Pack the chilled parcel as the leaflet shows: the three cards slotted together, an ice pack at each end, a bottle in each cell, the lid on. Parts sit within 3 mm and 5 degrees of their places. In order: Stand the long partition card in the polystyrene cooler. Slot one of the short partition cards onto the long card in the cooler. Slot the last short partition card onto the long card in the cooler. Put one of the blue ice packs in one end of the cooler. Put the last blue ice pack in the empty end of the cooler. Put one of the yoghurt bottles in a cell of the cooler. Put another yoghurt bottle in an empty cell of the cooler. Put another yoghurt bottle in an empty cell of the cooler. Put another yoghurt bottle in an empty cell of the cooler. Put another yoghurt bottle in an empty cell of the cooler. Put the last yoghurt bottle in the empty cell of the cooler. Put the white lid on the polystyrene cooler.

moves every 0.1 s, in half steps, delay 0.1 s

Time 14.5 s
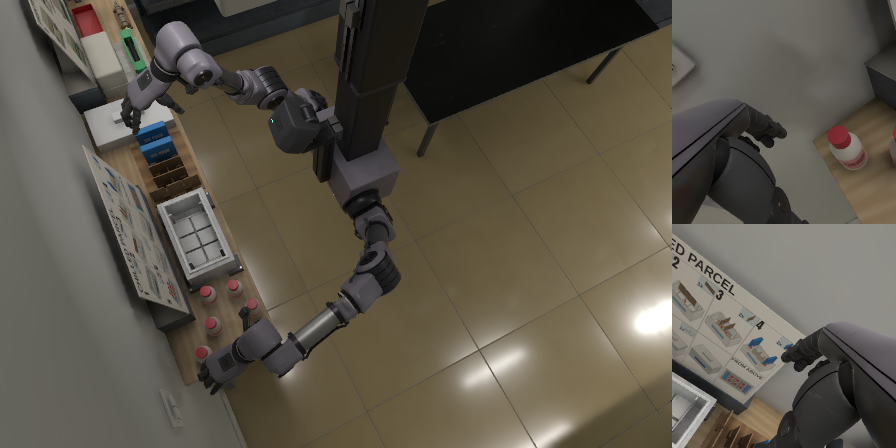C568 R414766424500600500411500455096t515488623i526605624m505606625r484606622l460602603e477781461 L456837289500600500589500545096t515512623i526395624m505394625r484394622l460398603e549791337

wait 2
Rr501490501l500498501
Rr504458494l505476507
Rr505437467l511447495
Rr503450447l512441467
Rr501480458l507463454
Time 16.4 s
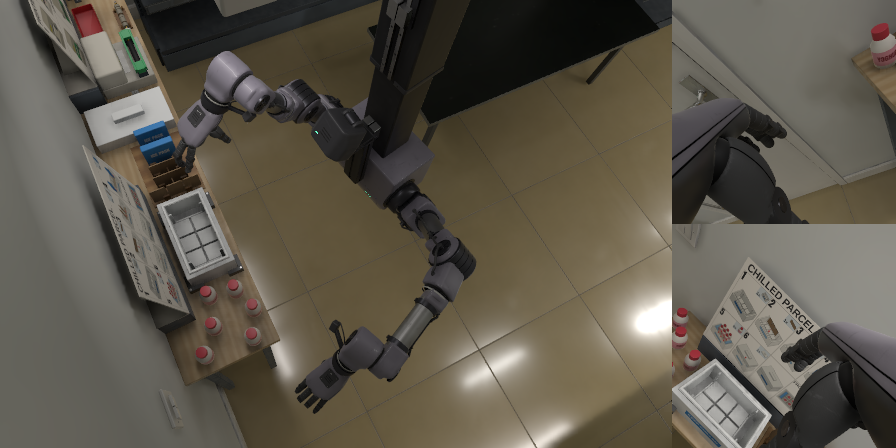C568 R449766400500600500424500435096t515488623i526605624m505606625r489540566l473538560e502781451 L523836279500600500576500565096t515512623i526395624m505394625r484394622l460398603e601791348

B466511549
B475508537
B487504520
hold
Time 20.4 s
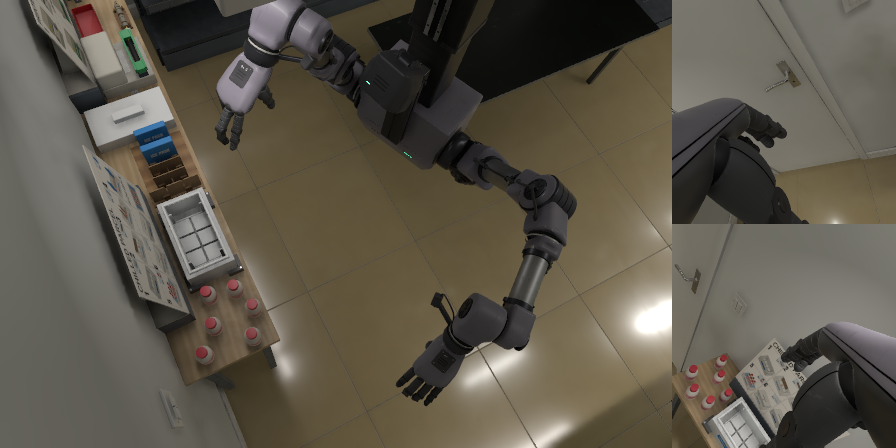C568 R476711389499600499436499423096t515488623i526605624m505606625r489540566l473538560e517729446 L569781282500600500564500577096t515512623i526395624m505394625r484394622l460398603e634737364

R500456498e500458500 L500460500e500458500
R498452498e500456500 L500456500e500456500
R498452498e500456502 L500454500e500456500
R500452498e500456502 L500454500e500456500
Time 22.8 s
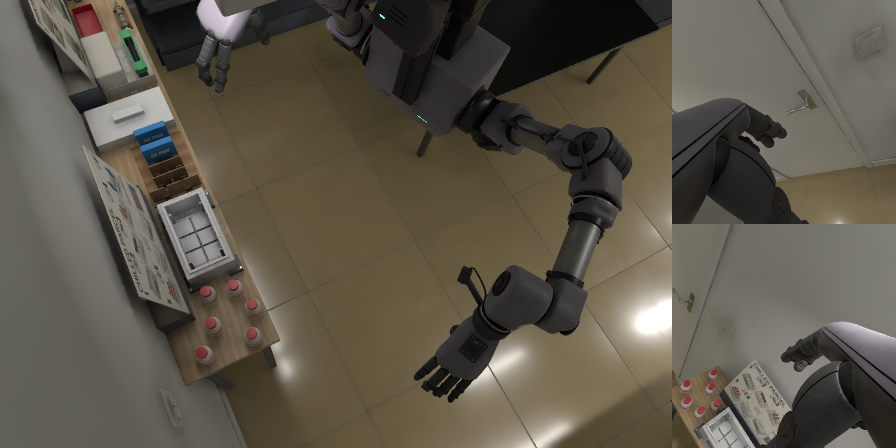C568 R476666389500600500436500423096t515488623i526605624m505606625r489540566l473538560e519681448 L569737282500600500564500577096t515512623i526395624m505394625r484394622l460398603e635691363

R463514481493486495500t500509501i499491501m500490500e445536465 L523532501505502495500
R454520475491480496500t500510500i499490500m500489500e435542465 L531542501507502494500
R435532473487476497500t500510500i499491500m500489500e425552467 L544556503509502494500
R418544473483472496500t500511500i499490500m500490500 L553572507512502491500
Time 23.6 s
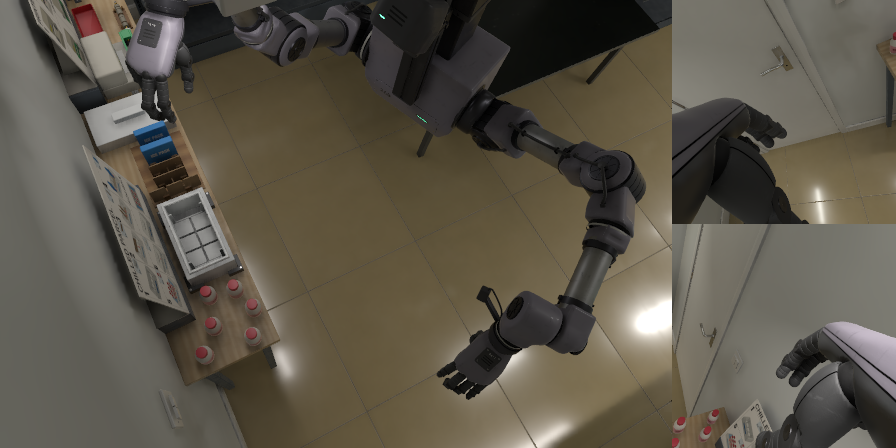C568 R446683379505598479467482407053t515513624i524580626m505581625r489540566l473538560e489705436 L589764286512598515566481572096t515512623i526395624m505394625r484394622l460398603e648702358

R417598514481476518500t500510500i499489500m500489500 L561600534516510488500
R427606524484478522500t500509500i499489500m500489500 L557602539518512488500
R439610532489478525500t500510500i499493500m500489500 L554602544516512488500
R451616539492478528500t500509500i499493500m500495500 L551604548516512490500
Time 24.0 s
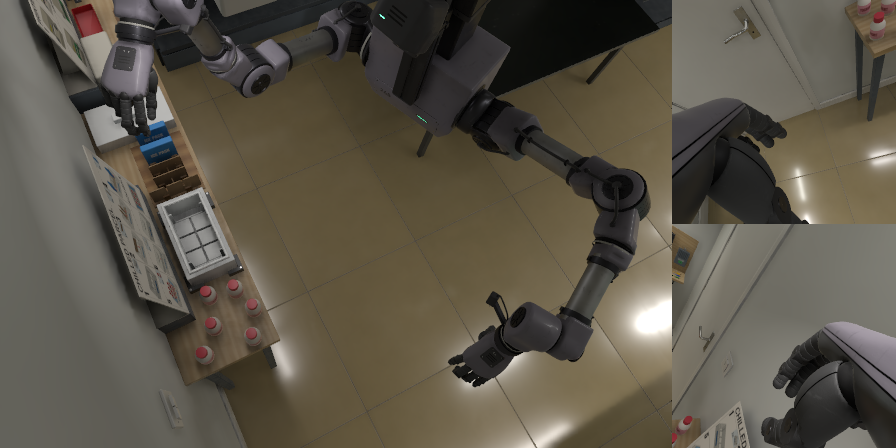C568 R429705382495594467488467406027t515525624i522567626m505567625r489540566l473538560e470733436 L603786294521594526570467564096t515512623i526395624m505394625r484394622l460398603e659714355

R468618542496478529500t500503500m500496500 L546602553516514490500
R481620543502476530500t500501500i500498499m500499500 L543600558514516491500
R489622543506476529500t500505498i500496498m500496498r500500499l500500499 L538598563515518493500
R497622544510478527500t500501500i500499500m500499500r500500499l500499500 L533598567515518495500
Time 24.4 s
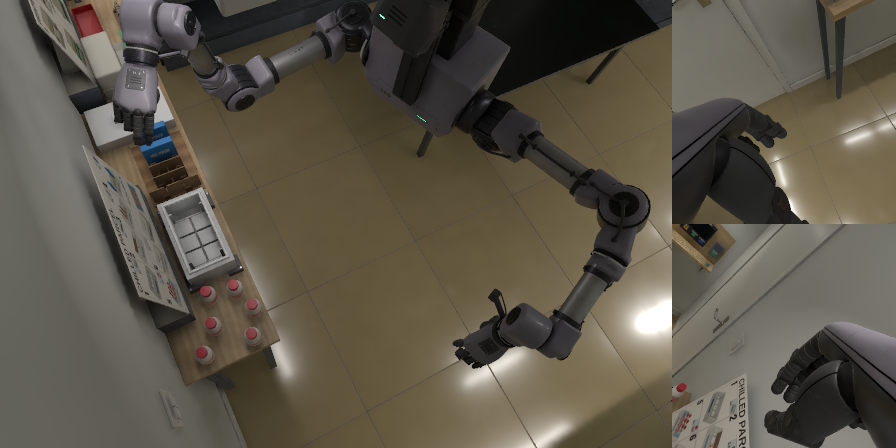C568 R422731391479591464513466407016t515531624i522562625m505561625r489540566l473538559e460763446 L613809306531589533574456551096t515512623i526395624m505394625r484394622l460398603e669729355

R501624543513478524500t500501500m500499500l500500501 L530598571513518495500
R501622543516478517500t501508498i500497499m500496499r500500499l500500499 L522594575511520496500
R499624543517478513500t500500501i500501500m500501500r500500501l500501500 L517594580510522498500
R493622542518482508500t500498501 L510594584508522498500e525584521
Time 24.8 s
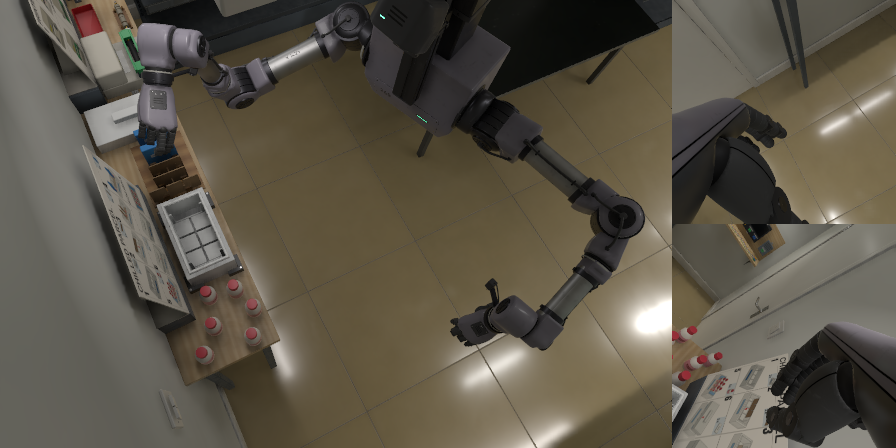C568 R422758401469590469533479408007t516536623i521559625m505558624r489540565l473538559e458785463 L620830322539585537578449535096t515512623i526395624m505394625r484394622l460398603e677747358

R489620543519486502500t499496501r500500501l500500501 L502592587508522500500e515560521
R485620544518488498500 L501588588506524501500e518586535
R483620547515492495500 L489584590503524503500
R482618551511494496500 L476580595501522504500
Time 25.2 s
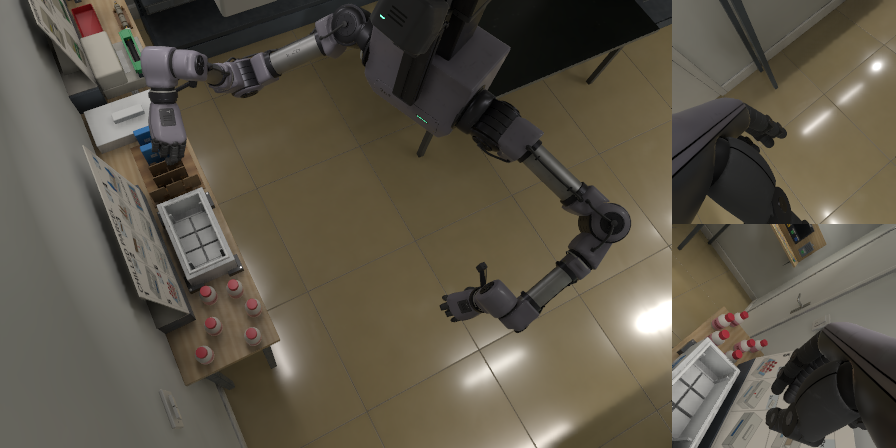C568 R419788412471593478544493410013t515533624i522561625m505561625r489540566l473538560e460799486 L620853344545583532584448516096t515512623i526395624m505394625r484394622l460398603e684773367

R481618553505496497500 L465576595497522507500
R477616556 L455570594494522510500
R468610552497500505500 L444560592492520510500
R453598547491498514500 L429550589488518511500
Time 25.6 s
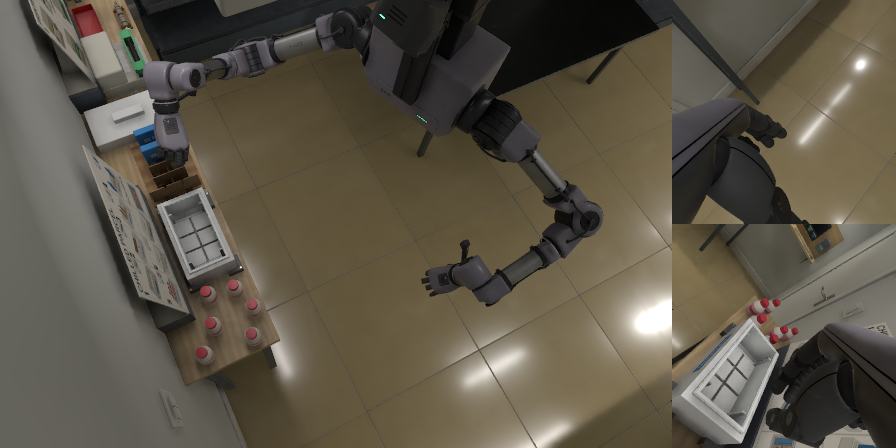C568 R415811423472594480545494411014t515533624i522561625m505561625r489540566l473538560e463803502 L612867362545586523588453505096t515512623i526395624m505394625r484394622l460398603e683792378

R446592534489498517500 L420538583484512512500
R452604512492500510500 L412524576481508514500
R470604494 L417508559480502512500
R487594488500500500500 L427498542484498510500
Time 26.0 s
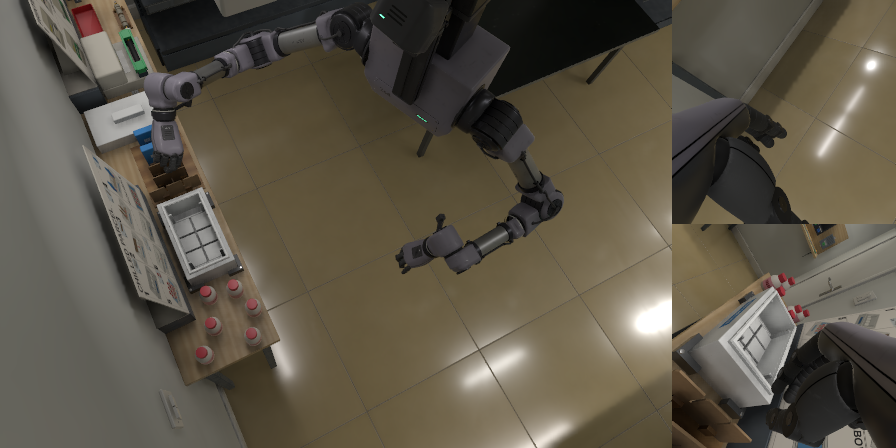C568 R404834428465590474546493412014t515533624i522561625m505561625r489540566l473538560e467806513 L594874380538592508592462503096t515512623i526395624m505394625r484394622l460398603e674817400

R496568491502500500500 L445492528487496507500
R502544491 L463492516491496506500
R503524495502500500500 L481494508495498503500
R503512497
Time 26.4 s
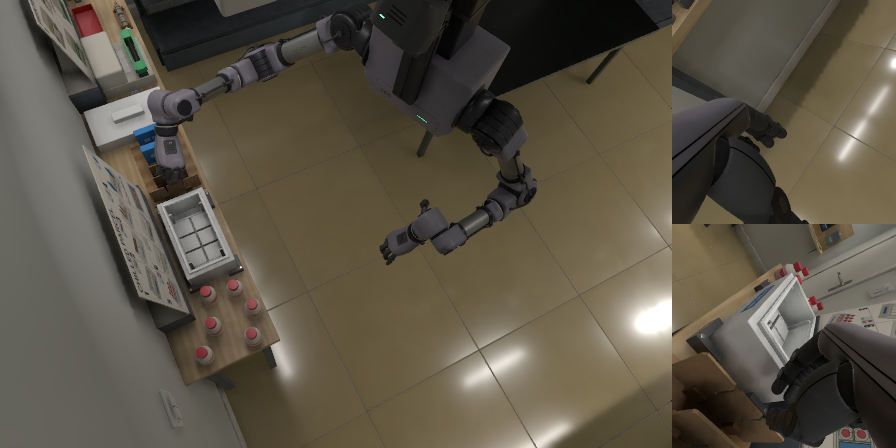C568 R404847427465590475547493412014t515533624i522561625m505561625r489540566l473538560e471812506 L583873385533594501594467509096t515512623i526395624m505394625r484394622l460398603e663828416

L498500500
hold
hold
R498520498
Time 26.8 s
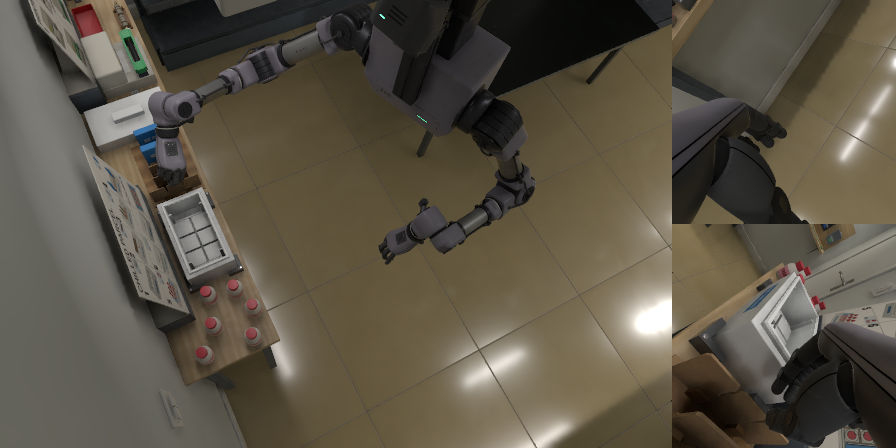C568 R404848426465590475547494412014t515533624i522561625m505561625r489540566l473538560e471813506 L583873385533594501594467509096t515512623i526395624m505394625r484394622l460398603e661829418

R495540497
R497546497
R500540498
R500524500
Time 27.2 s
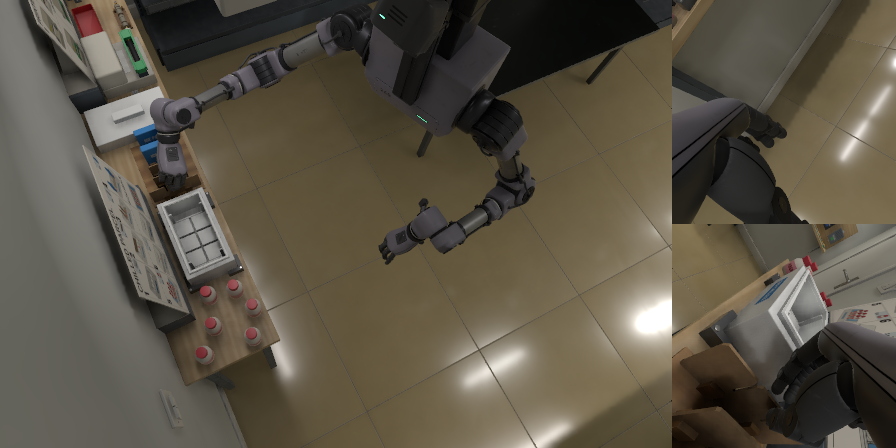C568 R403857426465590475547494412014t515533624i522561625m505561625r489540566l473538560e473815502 L583873385533594501594467509096t515512623i526395624m505394625r484394622l460398603e661829418

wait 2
R500500500
Rt500501500i500498500m500499500
Rt500505500i500495500m500495500
Ri499495500
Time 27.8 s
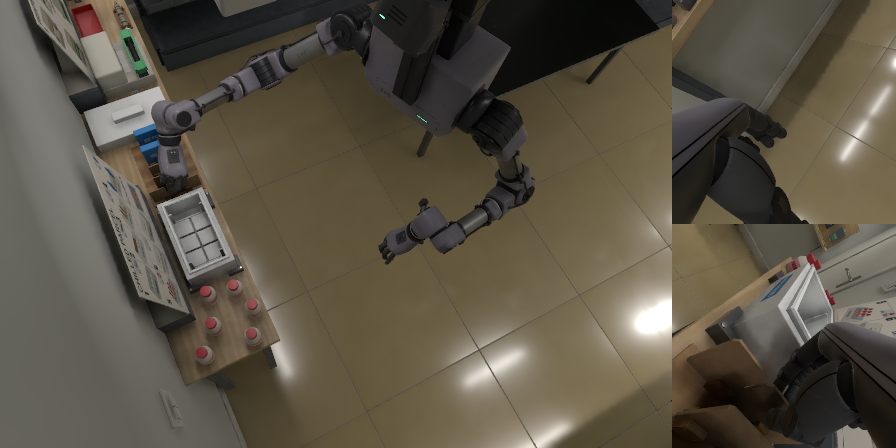C568 R403858426465590475547494412012t515533624i522560625m505560625r489540566l473538560e473815502 L583873385533594501594467509096t515512623i526395624m505394625r484394622l460398603e661829417

Rt500504500i499494500m500495500
Rt500504500i499494500m500495500
Rt500504500i499494500m500495500
R500496500t500501500i500498499m500499500
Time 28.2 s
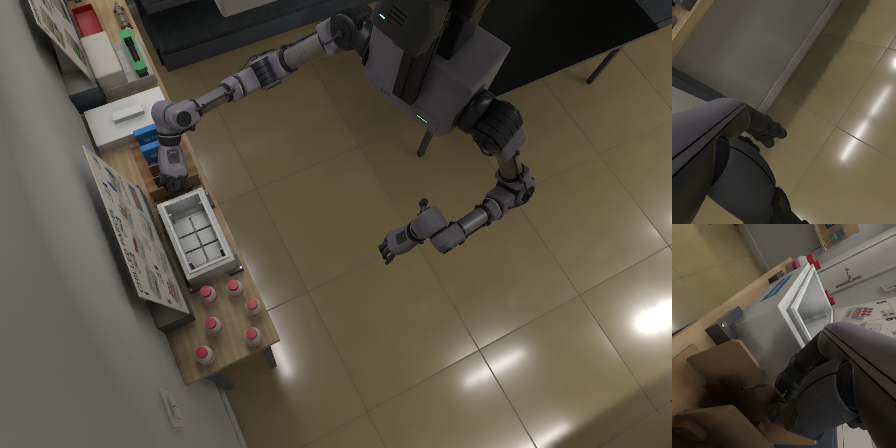C568 R403858426465590475547494412002t515538624i521554626m505555625r489540566l473538560e473815502 L583873385533594501594467509096t515512623i526395624m505394625r484394622l460398603e661829417

R500480500t501505498i500497498m500499499r500500499l500500499
R500462500t501510496i500495497m500497497r500500497l500500497
R501442496500506500500t502514495i500496498m500496498
R506426489500512500500i500497498r500500497l500500497
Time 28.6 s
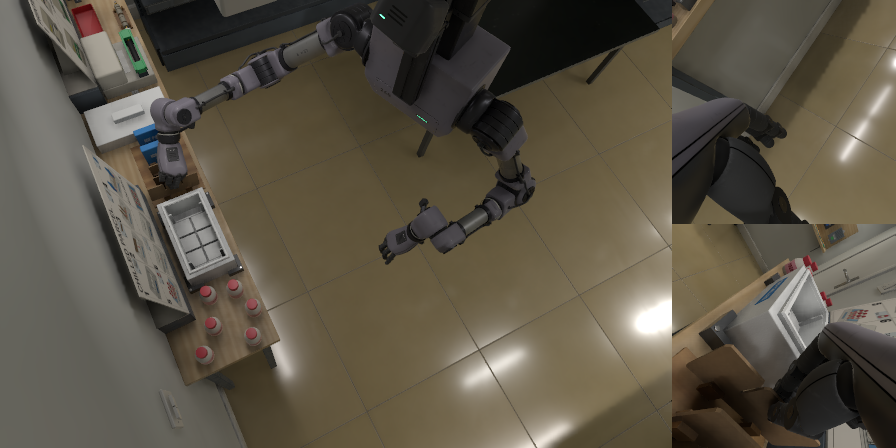C568 R403853426465590475547494412000t515537625i521551626m505553625r489540565l473538559e472814503 L583873385533594501594467509096t515512623i526395624m505394625r484394622l460398603e661829418

R512422479500522500500t502512496i500498498r500500497l500500498
R516428470500530500500i500498498m500497498r500500497l500500498
R519436463500534500500i500498498r500500497l500500498
R519448463500536500500
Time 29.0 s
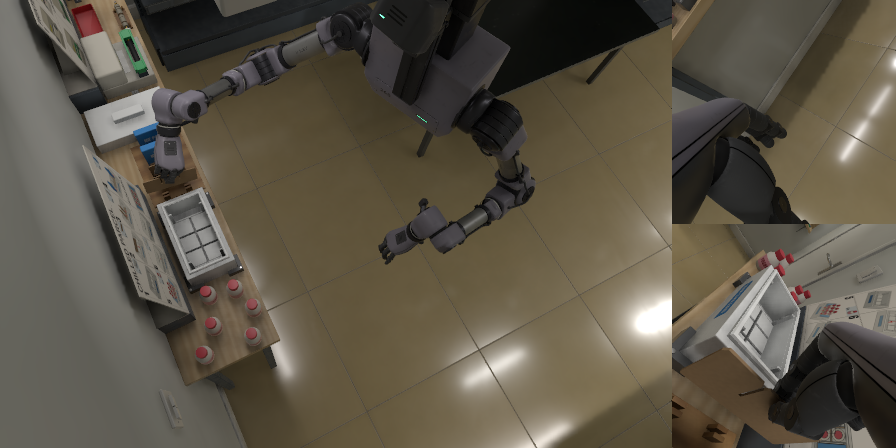C568 R406835421461591483529494404000t514538624i521551626m505553624r489540561l473538555e473815502 L583873385533594501594467509096t515512623i526395624m505394625r484394622l460398603e661829418

R517466464500536500500i500498498r500501497l500501498
R517476464500536500500
R517486466500534502500
R517494466500534502500i500498498r500501499l500501498
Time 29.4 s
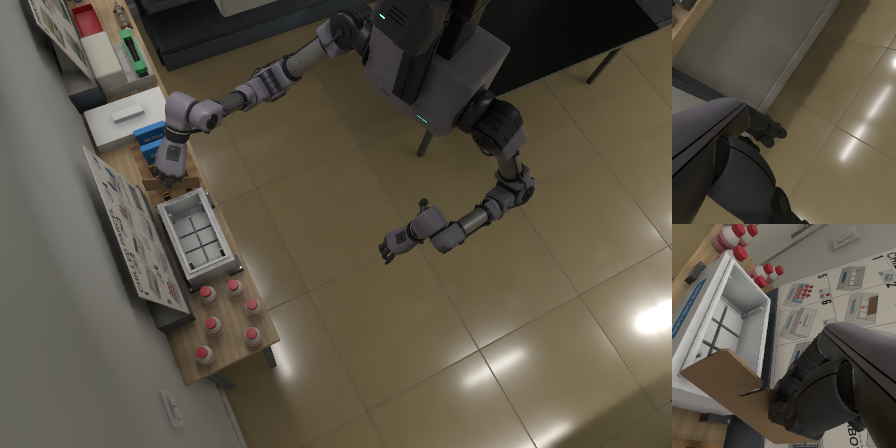C568 R409829414459591492505494400000t514538624i521551626m505553624r488541558l473538553e478820492 L583873385533594500594467509096t515512623i526395624m505394625r484394622l460398603e661829418

R517498464500536500500
R517502464502536500500
R517502464502536502500i500498498r500501499l500501499
R517502466502536502500
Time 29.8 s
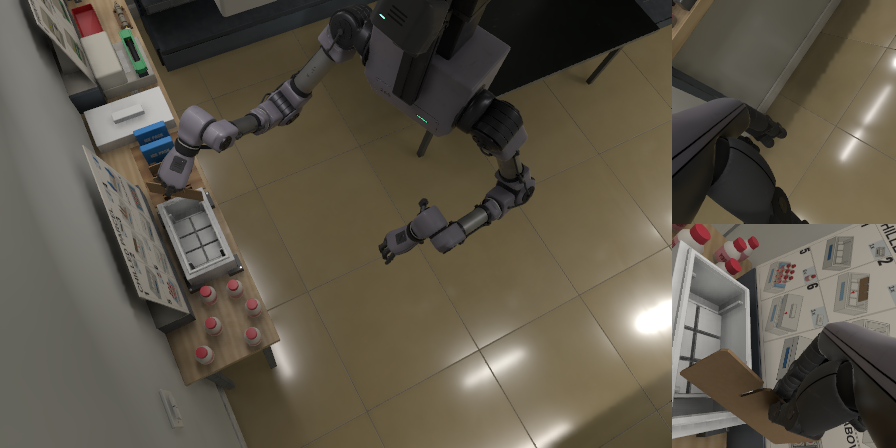C568 R413828406458591505475494403000t514538624i521551626m505553624r488542557l472539551e490826470 L583873385533594500594467509096t515512623i526395624m505394625r484394622l460398603e661829418

R517502466502536500500
R517500464500536500500
R516500462500534502500
R517502464502534502500
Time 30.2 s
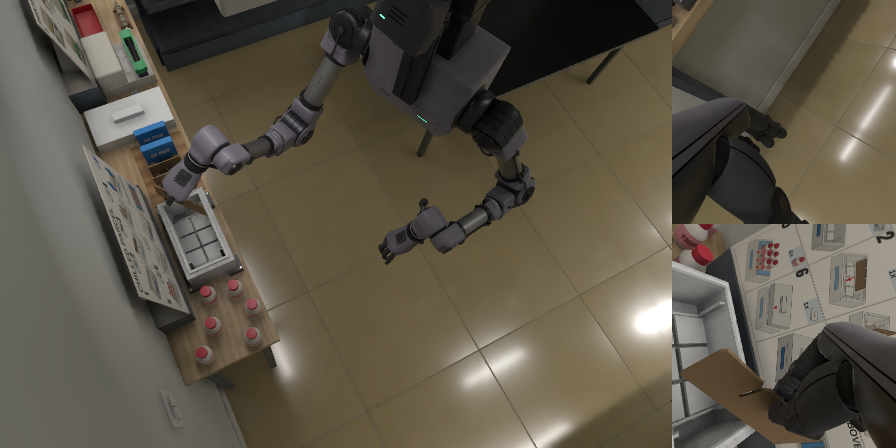C568 R417827399461591516450494414000t514538624i521551626m505553624r488543556l472540550e500824454 L583873385533594500594467509096t515512623i526395624m505394625r484394622l460398603e661829418

R517502464502536500500
R515502464502536500500
R515500466502534502500
R515500466500534502500
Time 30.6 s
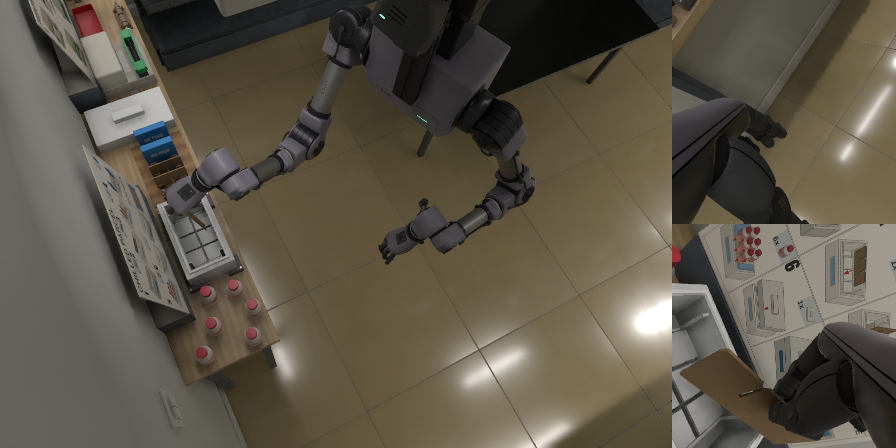C568 R420828393467591525431495428000t514538624i521551626m505553624r488543556l472540550e505821445 L583873385533594500594467509096t515512623i526395624m505394625r484394622l460398603e661829418

R515502466500534500500
R512502471500528500500
R509506477500522500500
R507514486500514500500
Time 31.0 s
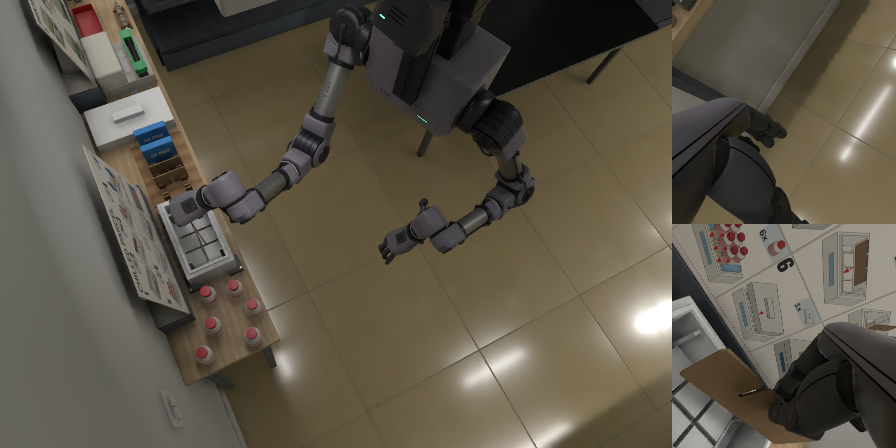C568 R423828385474591533414494449000t514538624i521551626m505553624r488543556l472540550e508814435 L583873385533594500594467509096t515512623i526395624m505394625r484394622l460398603e661829418

hold
hold
hold
hold
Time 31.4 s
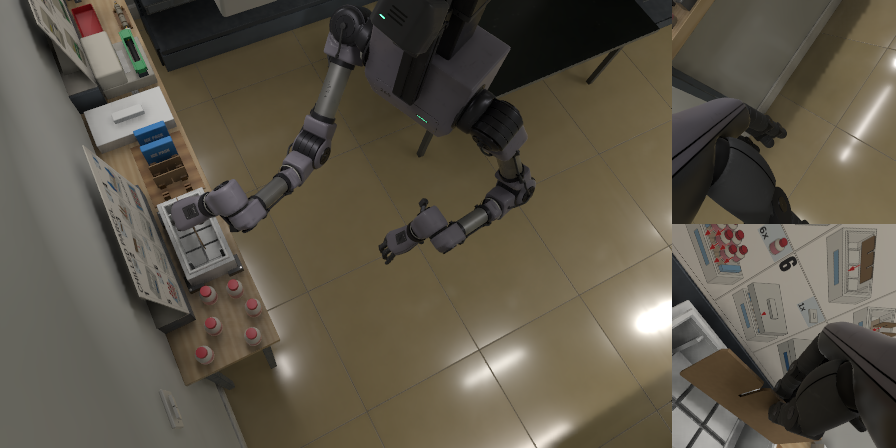C568 R424830384476591534412494453000t514538624i521551626m505553624r488543556l472540550e508814435 L583873385533594501594467509096t515512623i526395624m505394625r484394622l460398603e661829418

hold
R498518502496506499500
R498534502491510498500
R498546502489510498500t503513495i500498498m500498499
R498550502490510500500
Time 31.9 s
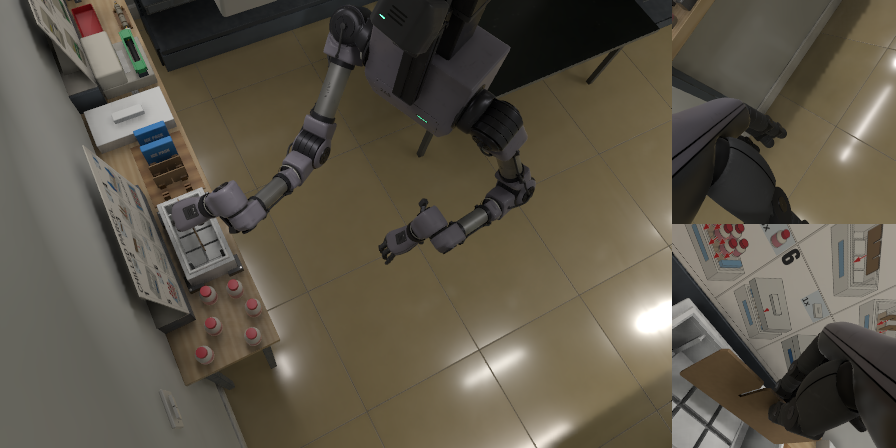C568 R424833384478592533410494456000t514538624i521551626m505553624r488543556l472540550e508815436 L583873385533594501594467509096t515512623i526395624m505394625r484394622l460398603e661829417

R498554502494508499500
R500556500496504499500
R500546500
R500540500
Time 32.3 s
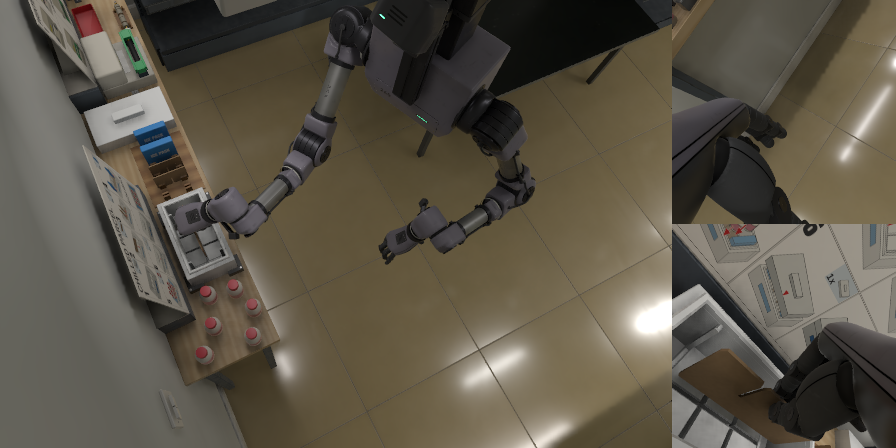C568 R424845384480594529408492462000t515538624i521551626m505553624r488543556l472540550e509817439 L583873385533594501594467509096t515512623i526395624m505394625r484394622l460398603e661829417

R500530500
R500522500
R500520500
R500518500
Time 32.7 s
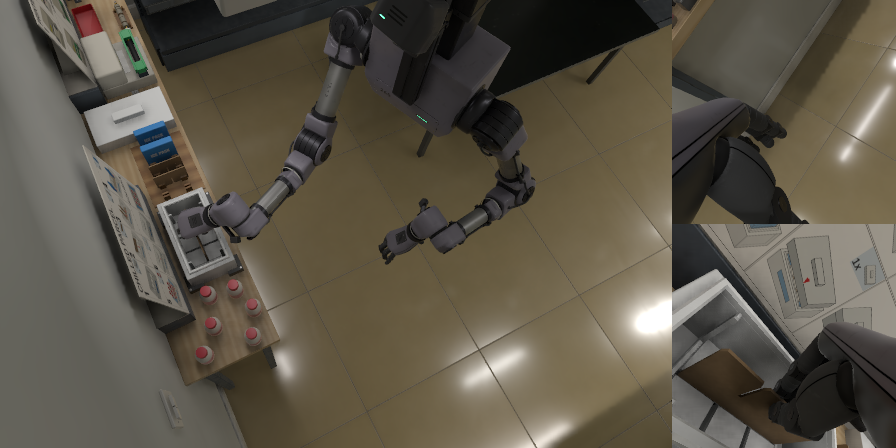C568 R424852384480594528408492462000t515538624i521551626m505553624r488543556l472540550e509819440 L583873385533594501594467509096t515512623i526395624m505394625r484394622l460398603e661829417

R500510500
R500504500
Rt503512496i500498498m500497499
hold
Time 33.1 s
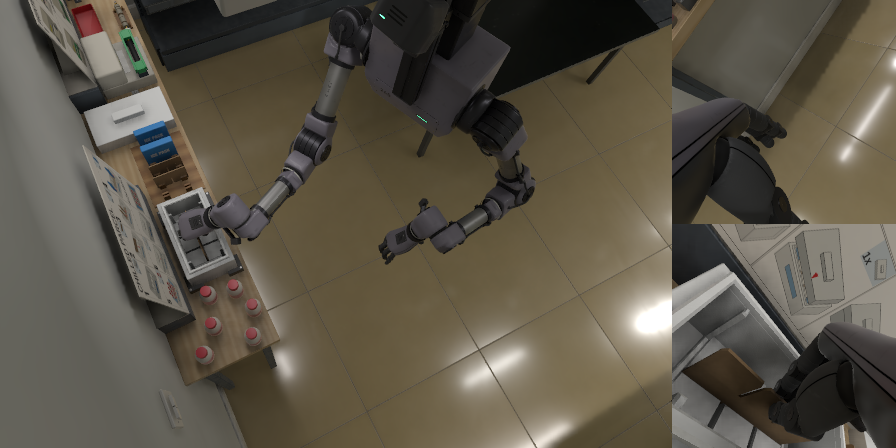C568 R424854384480594528408492462000t515538624i521551626m505553625r488543556l472540550e509819440 L583873385533594501594467509096t515512623i526395624m505394625r484394622l460398603e661829417

Rt502509497i500501500m500498499
Rt501503499i500499500m500499500
Rt500499500i500501500m500501500
hold
Rm500501500
Rt501500500i500503501m500502500
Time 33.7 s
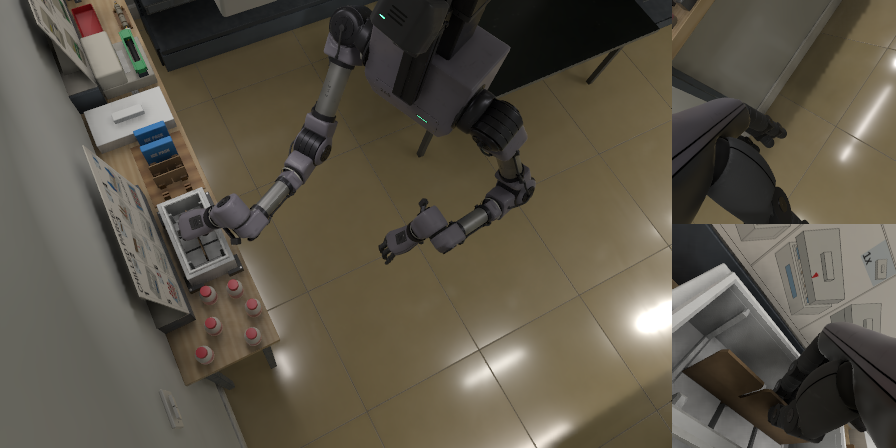C568 R424854384480594528408492462002t514535624i521550625m505554625r488543556l472540550e509819440 L583873385533594501594467509096t515512623i526395624m505394625r484394622l460398603e661829418

Rt501498500i501506501m500504500
Rt501495500i501511501m500506500r500499503l500499503
Ri501513500r500499505l501498505
Rt500497500i501508499r500499505l501498506
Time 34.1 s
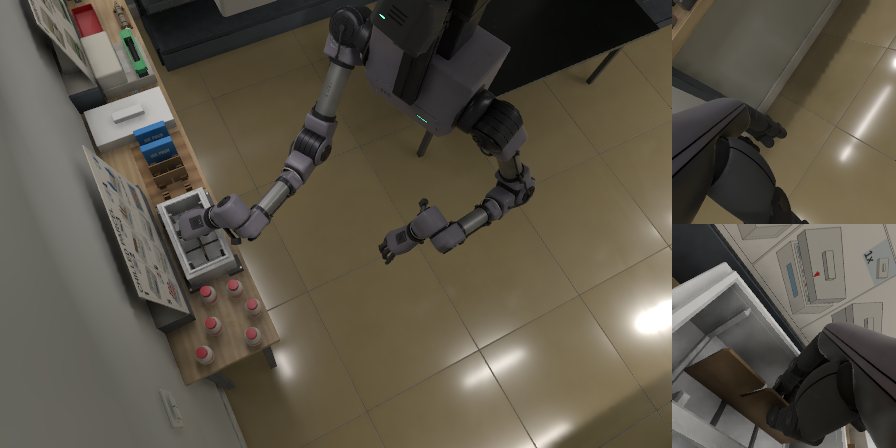C568 R424855384480594528408492462013t515532624i521559627m505560625r488542559l473539553e509819440 L583873385533594501594467509096t515512623i526395624m505394625r484394622l460398603e661829417

Rt500501500i500502499r500499505l500499505
Rr500499505l500499504
Rr500499504
R500498500
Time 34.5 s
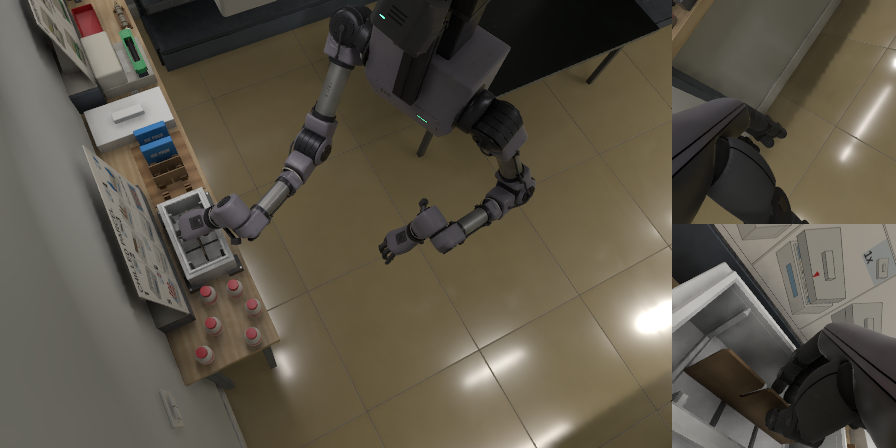C568 R424855384480594528408492462014t515532624i522561626m505561625r489541565l473537559e509819440 L583873385533594501594467509096t515512623i526395624m505394625r484394622l460398603e661829417

R500494500
R500478500
R498460502500498500500
R491450514502486500500
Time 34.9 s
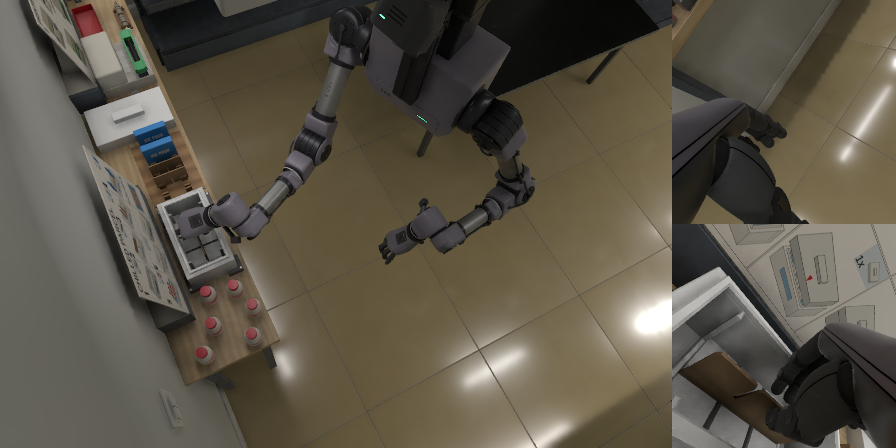C568 R424850385480594528408492461013t515532624i522561626m505561625r489540566l473537559e509819440 L583873385533594501594467509096t515512623i526395624m505394625r484394622l460398603e661829417

R482454529504472501500
R473472545505458503500
R471492553505450503500
R468500558505446503500
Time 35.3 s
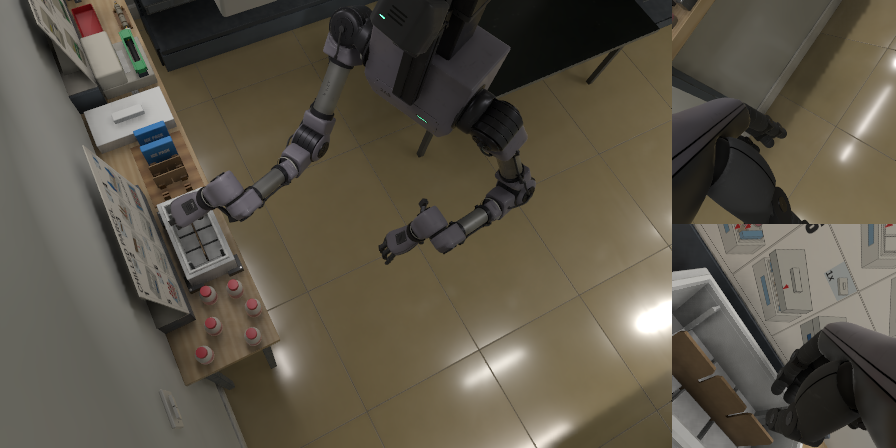C568 R419843392472593525420492440013t515532624i522561626m505561625r489540566l473537559e508822446 L583873385533594501594467509096t515512623i526395624m505394625r484394622l460398603e661829417

R464502559505444503500
R464500559503444503500
R464500559503442503500
R466502559503444505500
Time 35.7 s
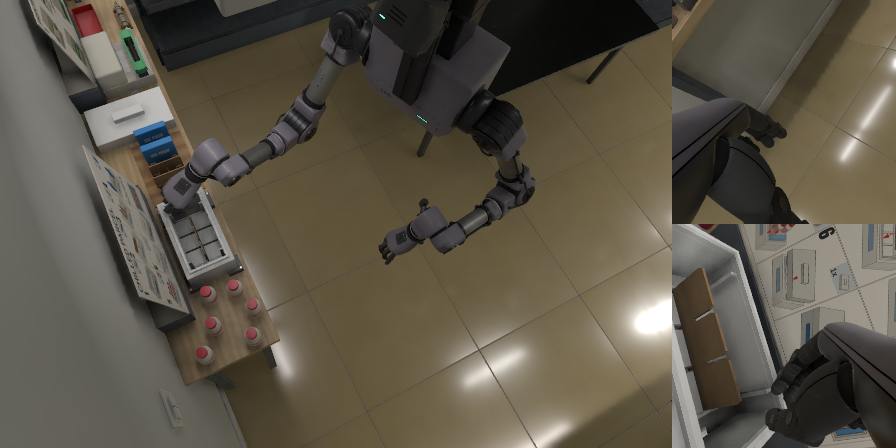C568 R411843404461591513453493412013t515532624i522561626m505561625r489540566l473537559e499828464 L583873385533594501594467509096t515512623i526395624m505394625r484394622l460398603e662829417

R464502561503444505500
R464502561501444504500
R463502563501442504500
R463504563501444504500
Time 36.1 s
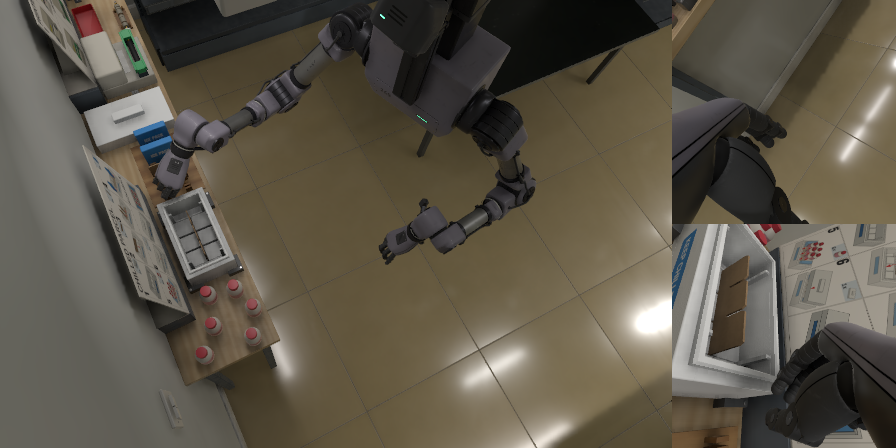C568 R404844416454589497495494400013t515532624i522561626m505561625r489540566l473537559e485826489 L583873385533594501594467509096t515512623i526395624m505394625r484394622l460398603e662829417

R462504561498444502500
R461504557498448502500
R462504553498454502500
R474512538498466502500
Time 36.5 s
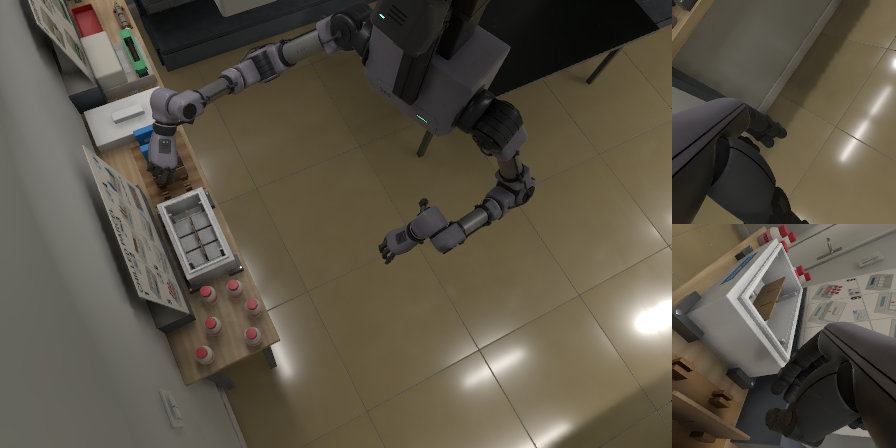C568 R396844429456587478535495407013t515532624i522561626m505561625r489540566l473537559e472813507 L583873385533594501594467509096t515512623i526395624m505394625r484394622l460398603e662829417

R486520521498480500500
R494518511498490500500
hold
R500500500
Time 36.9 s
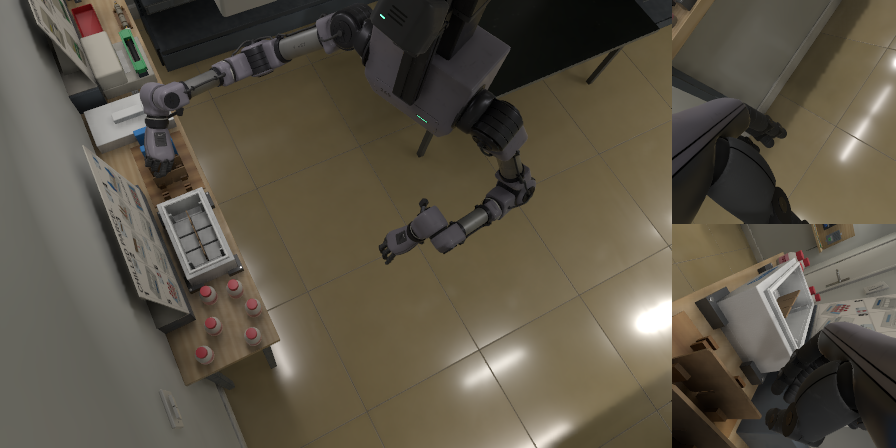C568 R393847433458586471548494413013t515532624i522561626m505561625r489540566l473537559e468808508 L583873385533594501594467509096t515512623i526395624m505394625r484394622l460398603e661829417

hold
hold
hold
R500514500
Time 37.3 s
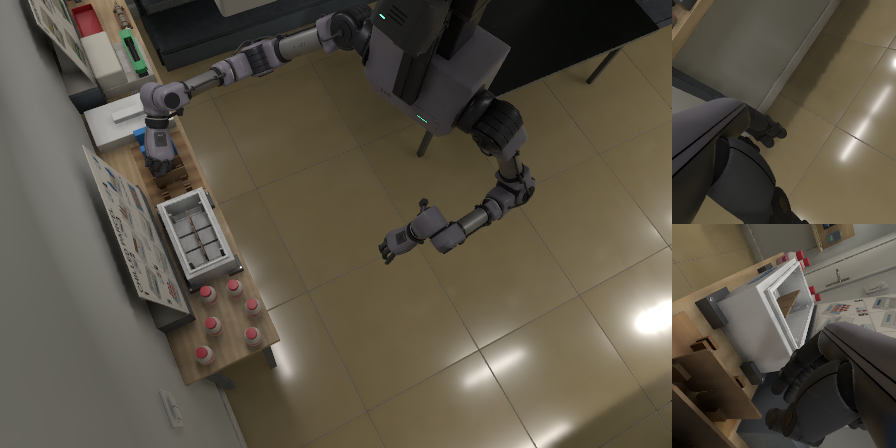C568 R393847433458586471548494412013t515532624i522561626m505561625r489540566l473537559e468808508 L583873385533594501594467509096t515512623i526395624m505394625r484394622l460398603e661829417

R500528498502500500500
R500536498
R500536498
R500534500
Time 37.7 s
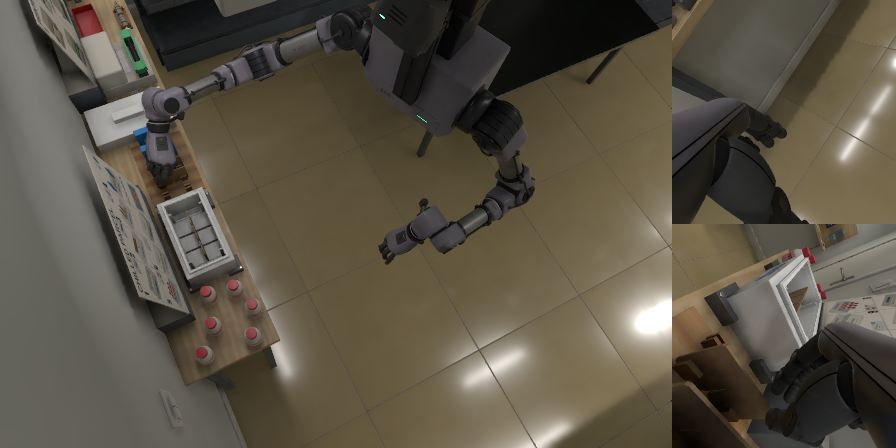C568 R393853432459587472548494412013t515532624i522561626m505561625r489540566l473537559e469810506 L583873385533594501594467509096t515512623i526395624m505394625r484394622l460398603e661829418

R500526500
R500514500
hold
hold
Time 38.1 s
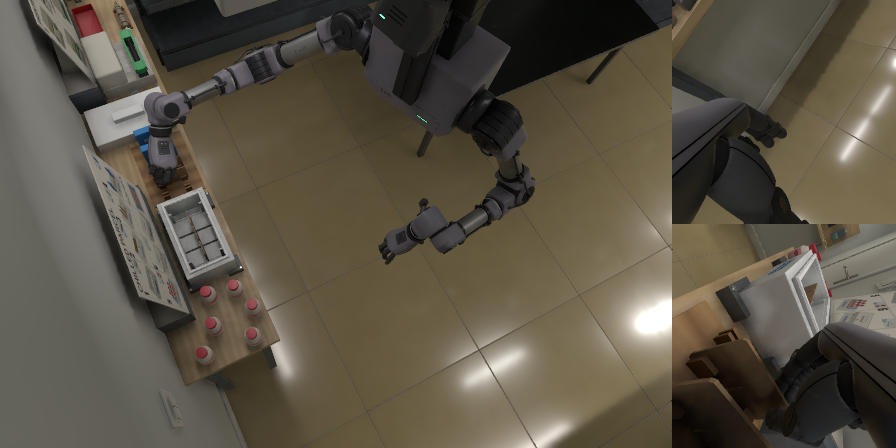C568 R393858432459587472548494412013t515532624i522561626m505561625r489540566l473537559e470811504 L583873385533594501594467509096t515512623i526395624m505394625r484394622l460398603e661829418

R500500500
Rt500502500i500497500m500499501
Rt500505500i499494500m500496501
Ri499494500
Rt500505500i499493500m500494500
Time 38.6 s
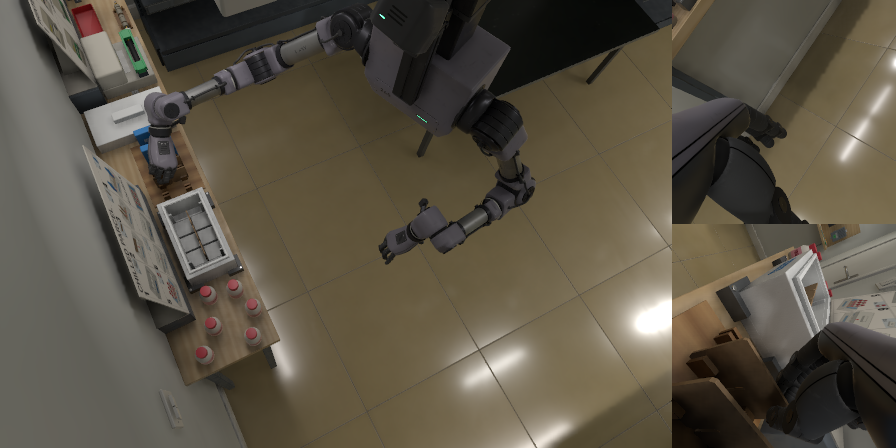C568 R393858432459587472548494412007t515535624i521557626m505558626r489540566l473537559e470811504 L583873385533594501594467509096t515512623i526395624m505394625r484394622l460398603e661829417

Rt500505500i499494499m500494499
Rm500494499
Rt500503499m500499499
Rt501508497i500495499m500498499r500500499l500501499
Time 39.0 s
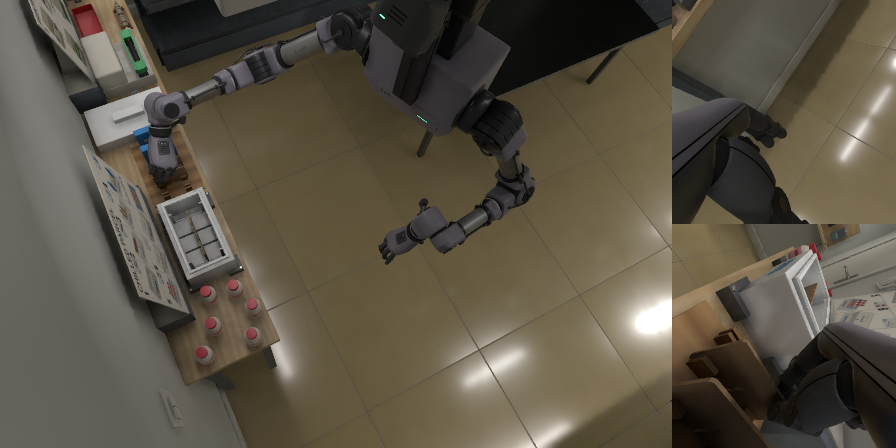C568 R393858432459587472548494412000t515538625i521553626m505553626r489540566l473537559e470811504 L583873385533594501594467509096t515512623i526395624m505394625r484394622l460398603e661829417

Rt501512495i499493497m500497497r500500497l500500497
Rm500496498
R500496500t501512496i499492497m500494498r500500497l500500498
R500482500m500495498r500500497l500500498
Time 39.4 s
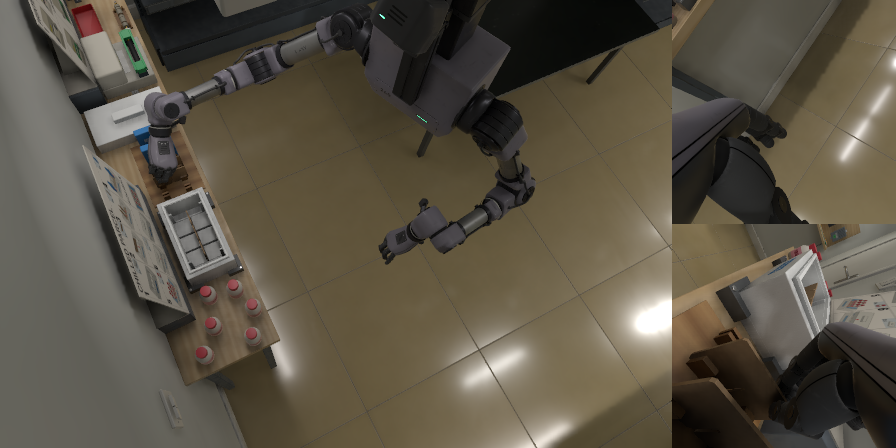C568 R393858432459587472548494412000t515539624i521553626m505553625r489540562l473537556e470811504 L583873385533594501594467509096t515512623i526395624m505394625r484394622l460398603e661829417

R500464498l500500498
R503446493t502512496r500500497l500500498
R508434482
R519432463500500498500r500501497l500501498
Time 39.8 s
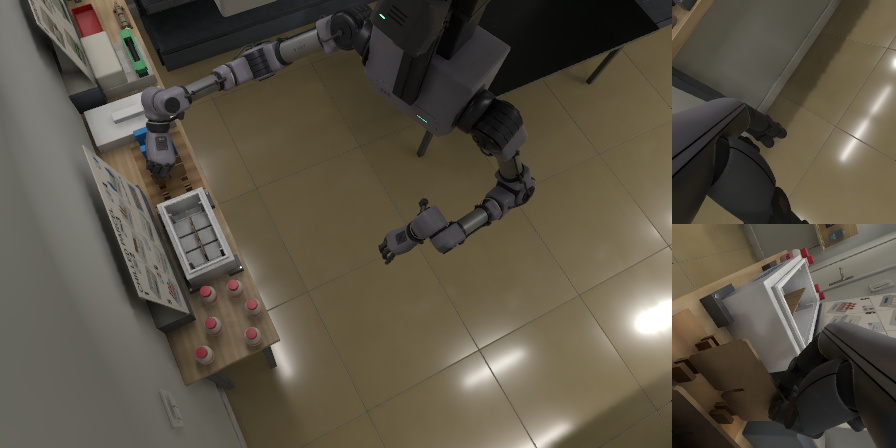C568 R394847430458587472548495412000t515539624i521552626m505553625r489540559l473538554e468809506 L583873385533594501594467509096t515512623i526395624m505394625r484394622l460398603e661829417

R529434445
R536436431
R537442426r500501499l500501499
R539454424
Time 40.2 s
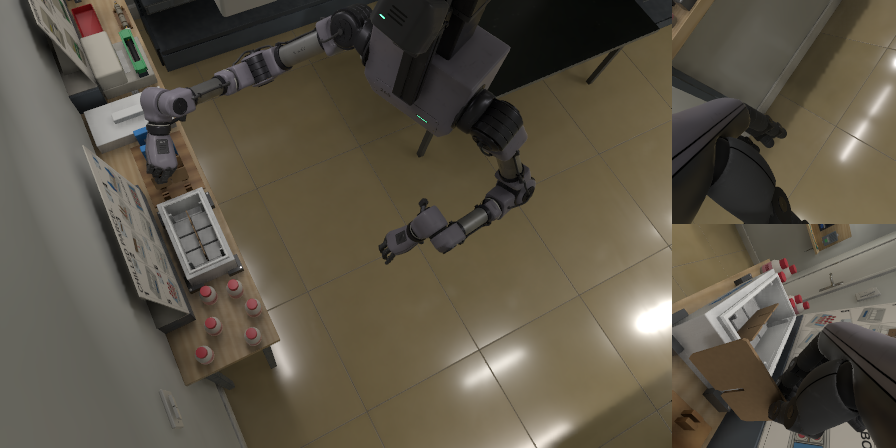C568 R401833416459587472548494412000t515539624i521552626m505553625r488542557l473539552e469811497 L583873385533594500594467509096t515512623i526395624m505394625r484394622l460398603e661829418

R540464420
R543480415m500496498r500501499l500501499
R545494415
R547500412
